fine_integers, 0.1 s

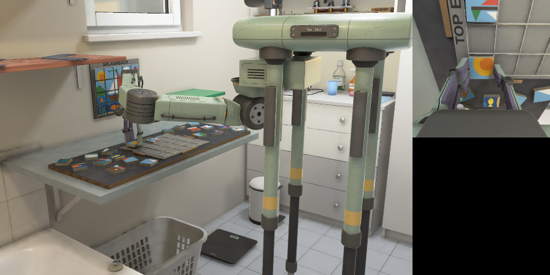R 725 -6 56, 0 0 -100, -99 17 0, 46. Base. Camera -276 1239 490, 46 -85 -26, -88 -47 -2
72539,-615,5640,20275,-23994,44,4635,0,0,0

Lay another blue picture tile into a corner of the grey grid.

72543,-556,4894,20180,-24078,55,3877,-18,12,0
